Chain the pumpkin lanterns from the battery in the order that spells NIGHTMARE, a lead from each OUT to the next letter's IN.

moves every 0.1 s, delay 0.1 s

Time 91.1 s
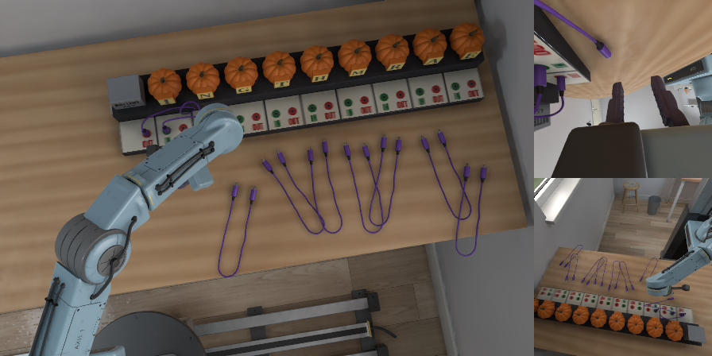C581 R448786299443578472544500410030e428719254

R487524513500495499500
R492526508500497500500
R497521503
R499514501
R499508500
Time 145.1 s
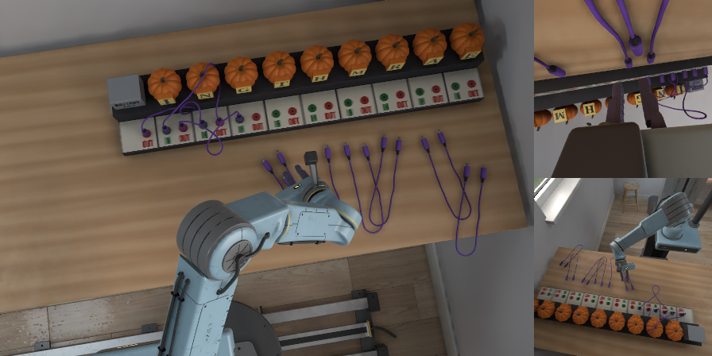C581 R518792301465567565412500452020e482698256

R493510511
R493512513
R492513513
R493513512
R494511511
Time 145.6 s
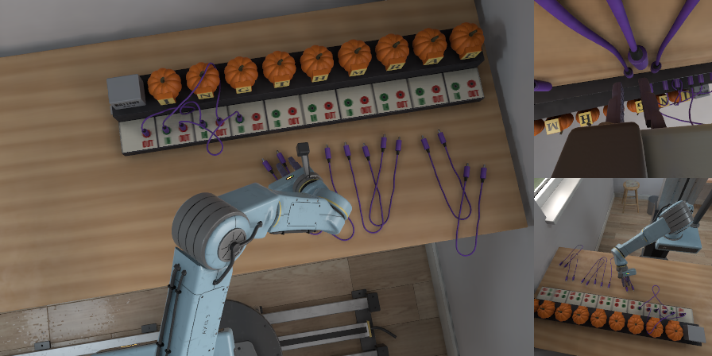C581 R515797307465567565412500452020e480702260

R496508509
R497505505
R499504502
R500503500
R500502500
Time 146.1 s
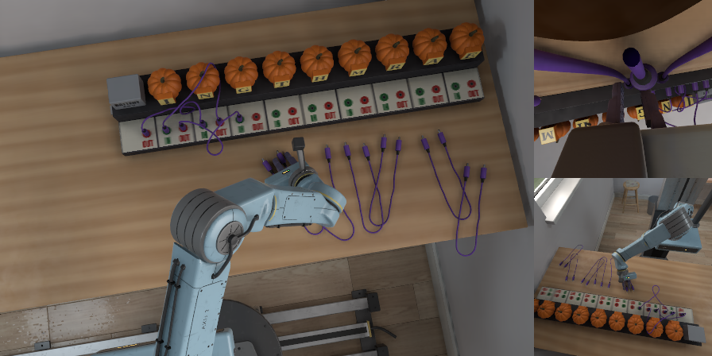C581 R513801310465567565412500452020e478706262

hold
hold
R500501500500501500480
hold
hold
hold
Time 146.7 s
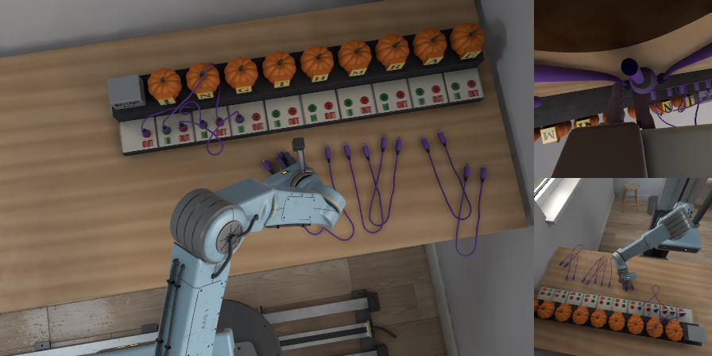C581 R513801310465567566412500453012e478706263

hold
hold
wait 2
R500498500
R500493500
R500484500
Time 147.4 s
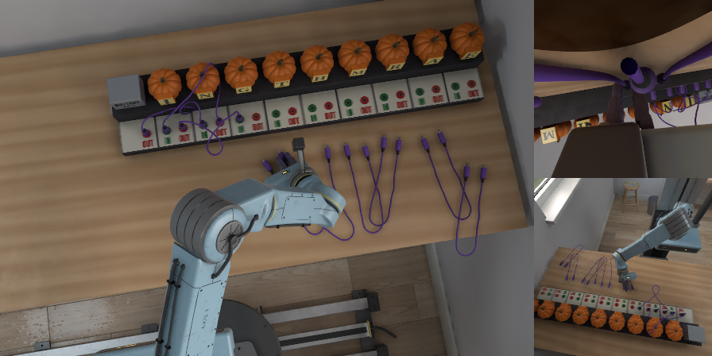C581 R513801310465567566412500453011e478706262

R500476500500499499500
R499471500501497497500e491481491
R499471500502495495500
R497471500503489490500
R495473500505483485500
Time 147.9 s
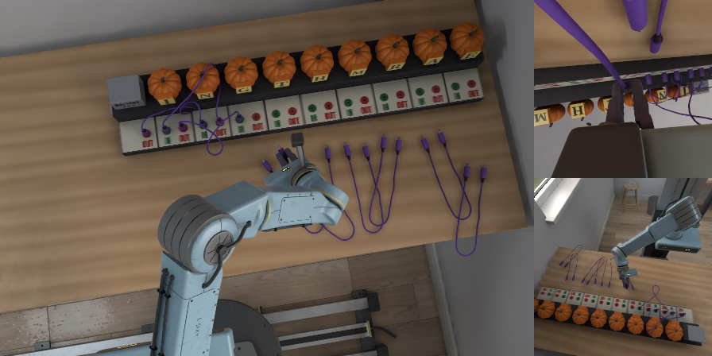C581 R513788310466568565414505450011e475697258

R492479500508477478500
R490487499509472473500
R488494499510468469500
R488497498511466467500
R487499498511465466500e485491493
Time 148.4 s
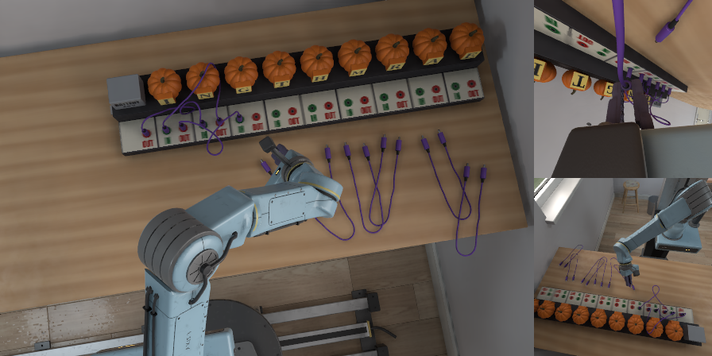C581 R508779310468573560455544422011e470688252

R488500498511465467500e485492494
R489500498511465466500e486491493
R490500497511465466500e488490492
R490501497511467468500e498487488
R491501497511468470500e510484484
